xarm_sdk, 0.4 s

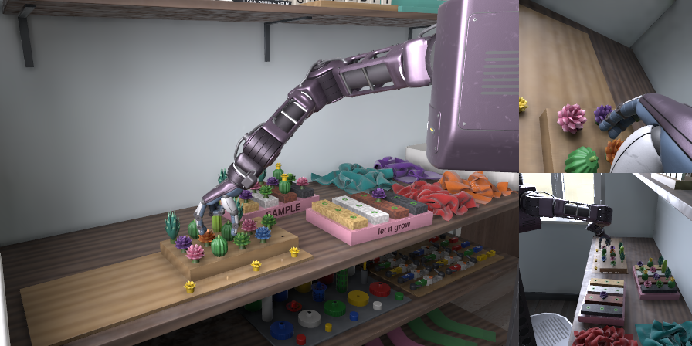R 518 -120 878, 0 1 -100, 100 4 0, 56, tips 12 5 104, 20 74 106, 5 74 105, -8 34 55, -18 33 50. Base. Camera 198 674 1227, 26 -93 -26, -96 -27 -2
arm.set_servo_cartesian([517.9, -120.3, 877.5, -179.8, -0.4, 92.3])
arm.set_gripper_position(595)
arm.move_thumb(12.4, 4.7, 104.2)
arm.move_index(19.6, 73.7, 105.6)
arm.move_middle(5.2, 73.7, 105.2)
arm.move_ring(-8.4, 34.3, 55.3)
arm.move_little(-18.0, 32.6, 50.4)
base.move(0.0, 0.0, 0.0)

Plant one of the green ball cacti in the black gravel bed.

arm.set_servo_cartesian([519.2, -120.9, 856.2, -179.6, 0.2, 92.8])
arm.set_gripper_position(364)
arm.move_thumb(12.4, 17.7, 104.2)
arm.move_index(19.6, 62.7, 105.7)
arm.move_middle(5.2, 61.7, 105.1)
arm.move_ring(-8.4, 34.4, 54.5)
arm.move_little(-17.9, 32.6, 50.5)
base.move(0.1, 0.0, 0.0)
